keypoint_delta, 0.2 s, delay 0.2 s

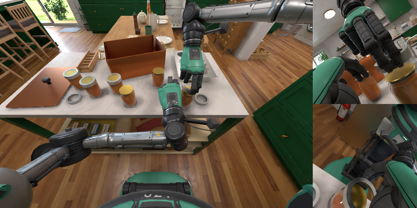R 138 287 320, 0 100 -1, 0 -1 -100, 63, tips 15 7 124, 24 86 125, 6 85 125, -10 43 56, -22 42 51. L 66 320 307, 4 70 71, 7 71 -70, 57, tips 15 -11 124, 24 -83 125, 7 -83 125, -10 -40 66, -21 -39 60. Base. Head 0 43. Camera 416, 0 79 61, 100 0 0

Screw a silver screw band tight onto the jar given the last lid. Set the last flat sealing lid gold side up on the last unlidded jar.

R500500500499499485499500515t501516499i499492500m500493499r500500500l500500500 L459503552602510397595525473t500514500i500487500m500487500r500500500l501500499 B500500500
